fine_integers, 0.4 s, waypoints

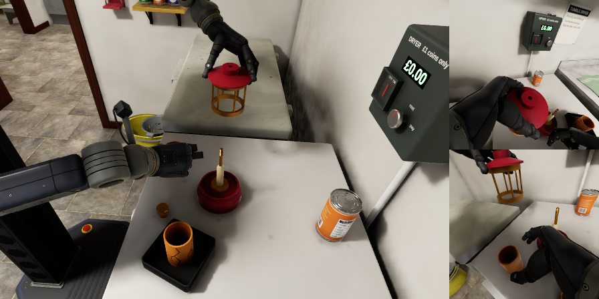R 437 2 98, -17 69 -71, 97 25 0, 77, tips 15 1 125, 24 93 125, 6 93 126, -10 40 66, -21 39 60. L 561 115 268, -3 -70 -71, -100 4 1, 96, tips 14 10 124, 20 -106 124, 4 -95 126, -12 -93 122, -27 -93 108. Base. Camera 565 -485 556, -1 75 -66, 100 5 5
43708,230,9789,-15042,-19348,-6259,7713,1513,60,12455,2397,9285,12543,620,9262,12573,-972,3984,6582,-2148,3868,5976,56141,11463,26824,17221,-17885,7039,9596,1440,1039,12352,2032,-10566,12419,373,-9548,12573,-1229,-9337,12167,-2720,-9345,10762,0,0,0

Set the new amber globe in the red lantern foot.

42871,3553,6942,-15046,-19357,-6258,6853,1513,860,12455,2397,8485,12543,620,8462,12573,-978,3986,6546,-2128,3866,5974,56115,11523,26936,17220,-17887,7046,8057,1603,-1238,12749,1856,-9213,12738,449,-8698,12474,-1232,-9320,12168,-2756,-9477,10676,0,1,1
